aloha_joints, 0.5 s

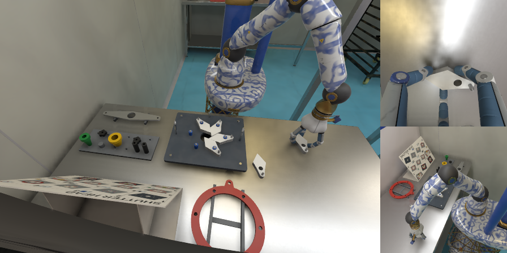R joints -45 37 2 106 -2 37 62, 370 332 16, 0 0 -100, 97 -23 0, 50, tips 0 -33 146, 28 16 146, -29 17 146. Torso joints 559. Base. Camera 920 -62 620, -67 -12 -73, -17 99 -1
[-0.793, 0.648, 0.032, 1.856, -0.028, 0.639, 1.074, 0.35, 0.000, -0.033, 0.146, 0.028, 0.016, 0.146, -0.029, 0.017, 0.146, 0.559, 0.000, 0.000, 0.000]

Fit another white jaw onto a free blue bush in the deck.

[-0.771, 0.567, 0.026, 1.887, -0.011, 0.687, 1.079, 0.22, 0.000, -0.021, 0.143, 0.013, 0.008, 0.141, -0.014, 0.008, 0.141, 0.559, 0.000, 0.000, 0.000]
